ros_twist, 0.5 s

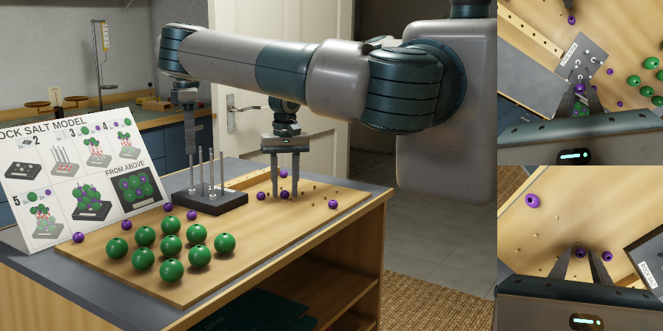R 566 -184 33, 0 0 -100, 71 71 0, 44. L 747 -2 171, 0 0 -100, -70 71 0, 26. Base. Camera -219 942 502, 61 -75 -27, -78 -63 -2

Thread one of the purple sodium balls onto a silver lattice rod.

right_twist: {linear: {x: 0.000, y: 0.000, z: -0.003}, angular: {x: 0.00, y: 0.00, z: 0.00}}
right_gripper: {position: 0.044}
left_twist: {linear: {x: 0.002, y: -0.001, z: -0.167}, angular: {x: 0.00, y: 0.00, z: 0.00}}
left_gripper: {position: 0.021}
cmd_vel: {linear: {x: 0.000, y: 0.000}, angular: {z: 0.000}}
